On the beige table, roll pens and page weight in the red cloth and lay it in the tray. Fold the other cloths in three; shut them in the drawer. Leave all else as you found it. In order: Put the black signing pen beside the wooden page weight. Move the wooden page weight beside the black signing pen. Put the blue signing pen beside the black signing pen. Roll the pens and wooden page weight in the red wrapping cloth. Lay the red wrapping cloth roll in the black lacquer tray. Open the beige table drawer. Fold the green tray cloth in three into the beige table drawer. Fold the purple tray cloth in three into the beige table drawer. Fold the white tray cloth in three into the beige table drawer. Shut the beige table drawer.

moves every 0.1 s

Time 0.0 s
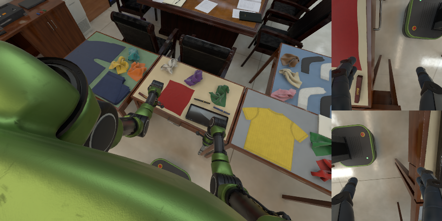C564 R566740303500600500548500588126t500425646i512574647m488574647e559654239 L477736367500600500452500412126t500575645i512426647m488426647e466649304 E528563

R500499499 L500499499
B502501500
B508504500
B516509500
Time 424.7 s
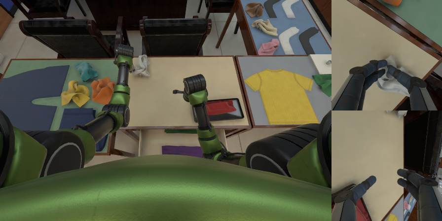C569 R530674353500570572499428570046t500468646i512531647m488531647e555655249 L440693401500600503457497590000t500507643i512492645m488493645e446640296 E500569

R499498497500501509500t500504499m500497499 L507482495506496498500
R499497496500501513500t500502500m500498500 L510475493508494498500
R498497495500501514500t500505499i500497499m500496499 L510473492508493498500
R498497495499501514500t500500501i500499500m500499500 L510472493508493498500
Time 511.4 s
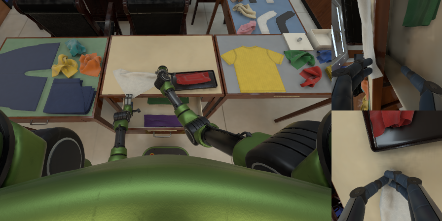C569 R495706396500590543500543410000t500496643i512504644m488508646e536646281 L436722357500534594500594466059t500538645i512462647m488462647e447653231 E500569

L500493503t500490499i500508499m500508499
L500494502t500497500i500504500m500505500
L501495501t500498500i500503500
L500495501t500499501i500502501m500502501
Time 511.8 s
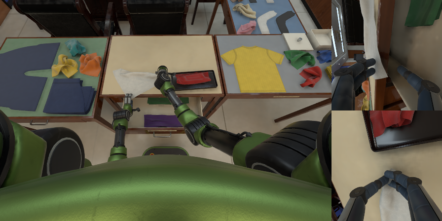C569 R495706396500590543500543410000t500496643i512504644m488508646e536646281 L436720358500535594500594465046t500531645i512468646m488468646e447653231 E500569

L501495501t500498500i500501500m500501500
L501495500t500494499i500505499m500505499
L501495499t500496500i500505500m500505500
L500495498t500496501
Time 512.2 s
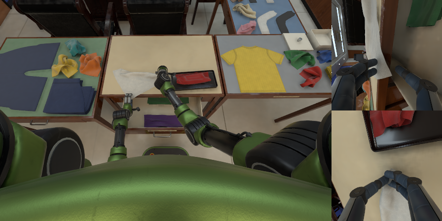C569 R495706396500590543500543410000t500496643i512504644m488508646e536646281 L436719358500535594500594465037t500527645i512472646m488472646e447653231 E500569

L500495498t500497501i500503501m500504501
L500495498t500496500i500504500m500504500
L501495498t500495500i500505500m500505500
L501496497t500495500i500505500m500505500
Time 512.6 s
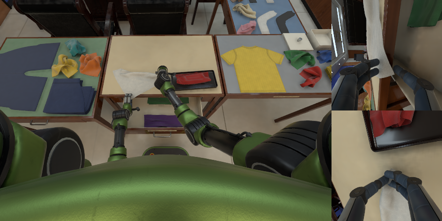C569 R495706396500590543500543410000t500496643i512504644m488508646e536646281 L436717357500535594500594465028t500522645i512477646m488477647e447653230 E500569

L501496497t500495500i500505500m500505500
L500496498t500495500i500505500m500505500
L500495498t500495500i500505500m500505500
L500495498t500496500i500505500m500505500
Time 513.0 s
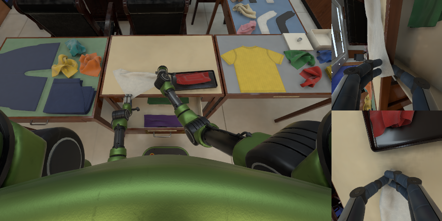C569 R495706396500590543500543410000t500496643i512504644m488508646e536646281 L436716357500535594500594465016t500516645i512483646m488483647e447653229 E500569

L500496498t500495500i500505500m500505500
L500496498i500505500m500505500
L501496498t500495500i500505500m500505500
L501496498t500495500i500505500m500505500
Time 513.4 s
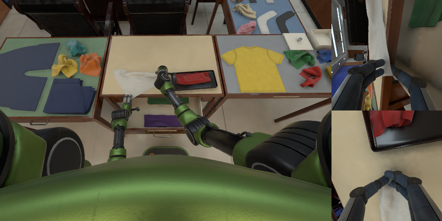C569 R495706396500590543500543410000t500496643i512504644m488508646e536646281 L436715356500535594500594465005t500511645i512488647m488488647e447653229 E500569

L501497498t500495500i500505500m500505500
Lt500495500i500505500m500505500
Lt500495500i500505500m500505500
Lt500495500i500506500m500506500
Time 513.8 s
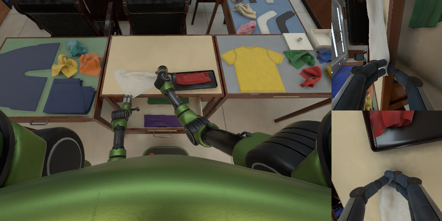C569 R495706396500590543500543410000t500496643i512504644m488508646e536646281 L436715356500535594500594465000t500507647i512492648m488492648e448653228 E500569

Lt500494499i500507499m500507499
Lt500498499i500508499m500508499
Lt500490496i500508497m500508497
Lt500485493i500511495m500512495
Lt500481491i500514493m500514493
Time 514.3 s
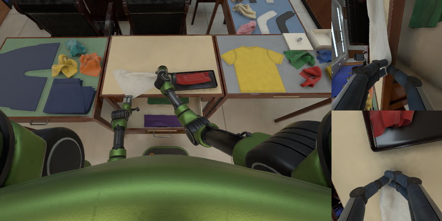C569 R495706396500590543500543410000t500496643i512504644m488508646e536646281 L436715356500535594500594465000t500506647i512494648m488495648e448653228 E500569

hold
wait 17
R500497499 L500496499
R501494499 L500493499
R501492499 L500491499
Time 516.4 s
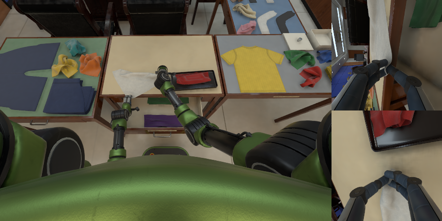C569 R495705395500590543500543410000t500496643i512504644m488508646e536646281 L436714356500535594500594465000t500506647i512494648m488496648e448653228 E500569

R501490498 L499489500
R501485496 L498482502
R501479494 L496475504
R502473493 L496470505
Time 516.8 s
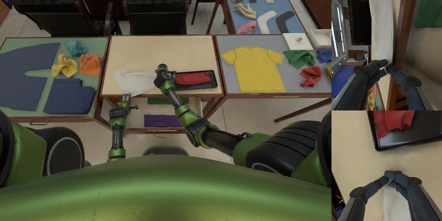C569 R495700395500590543500543410000t500496643i512504644m488508646e537647280 L435708357500535594500594465000t500505647i512494648m488496648e448653227 E500569

R502471492 L495468505
R502470492 L495467506
R502470491 L495466506
R503470490499500500500 L495466506
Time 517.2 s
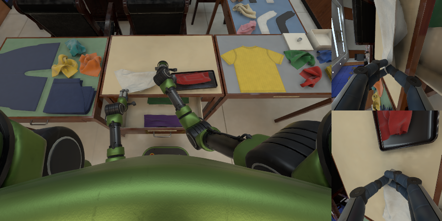C569 R496690392500590543500543410000t500496643i512504644m488508646e538648277 L434697359500535594500594465000t500505647i512494648m488496648e448653228 E500569

R503469489498500500500 L495465506500500499500
R503468488497501501500 L495464506
R503468488496501501500 L494464507501499499500
R503468487496501500500 L494464507501499499500
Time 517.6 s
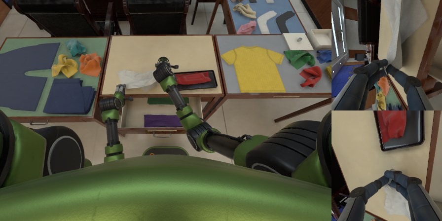C569 R497680388500592540499540408000t500496643i512504644m488508646e539649276 L432686361500535594502594465000t500505647i512494648m488496648e448653230 E500569

R503468487496501500500 L495464507
R503467487496501500500 L495464506500499498500
R503467487495501501500 L495464506
R503467487495501500500 L495463506
